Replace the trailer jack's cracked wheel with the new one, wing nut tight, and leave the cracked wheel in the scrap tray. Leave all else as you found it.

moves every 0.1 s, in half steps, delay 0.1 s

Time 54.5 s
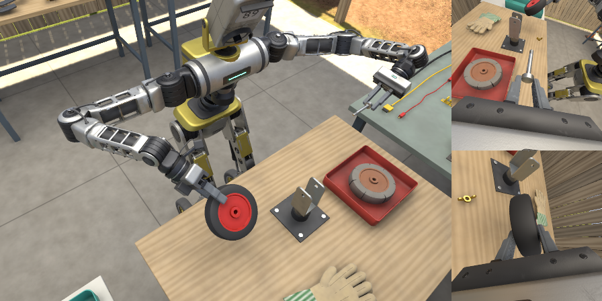C550 R506682357576558470539422451044e399665408 L625676446435557450438497578023e623668531

R586434487529544487500 L472518449503500503500
R580440497529544487500 L472518449
R570446510529544487500 L475520450501500502500
R562452525529542487500 L475518450501498502500
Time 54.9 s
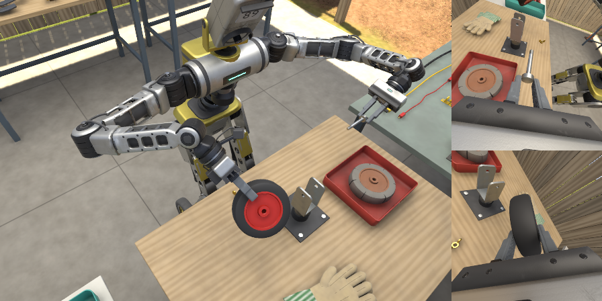C550 R527668356567560457509436424044e421656386 L618681433434557452438495578023e624670522

R553458535529542487500 L472518449503498503500
R549462544529544487500 L472520449503500503500
R545464550529544487500e581450481 L472518449
R544466553529544487500e583446489 L475518450501500502500
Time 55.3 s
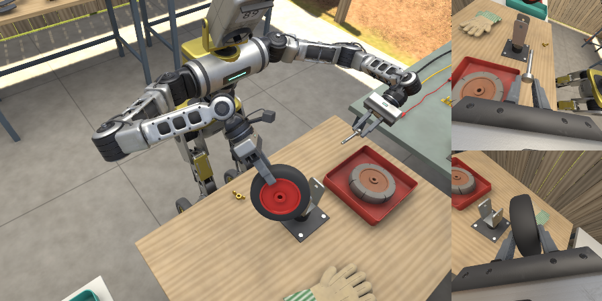C550 R538659365557566451477456413044e440647379 L612685422433557453438492578023e624672513

R544468553529542487500e586450496 L473518451503500503500
R544468553529542487500e587454502 L472518449
R542466553527542488500e584452510 L474518448501500502500
R543466555527542488500e585452518 L475518450501500502500
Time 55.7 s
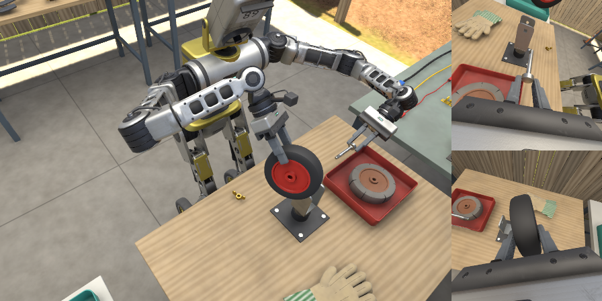C550 R547654375548572450449476417044e454639379 L607689412432557454438490578023e624674506

R544472553527542488500e581458523 L472516453503498501500
R543480546527540488500 L471514456503498501500
R537510527520528491500 L471510460501500502500
R531544506511518495500 L473508464
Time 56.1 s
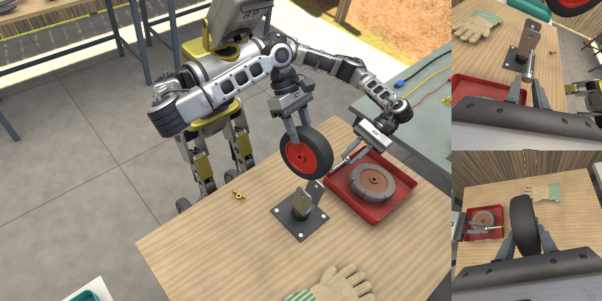C550 R556649386538579452425497434044e472630383 L601693401432557455438488578023e621675496

R522562490505508498500 L473504470
R515560484 L476502476
R512558483499500498500 L476500480
R512556483 L480500485
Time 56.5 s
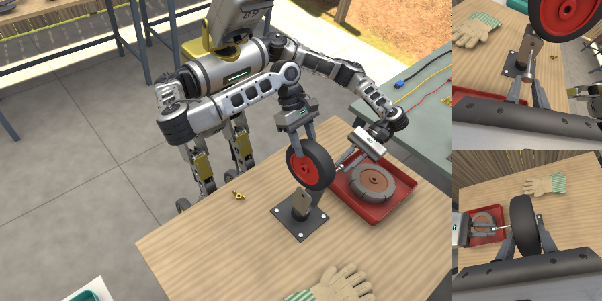C550 R561662384537581454422500438044e476635382 L595694395431557455438487578023e620676490

R509544487 L484498490
R507530490 L490498492
R505514496 L494500496
R502506499 L497500499
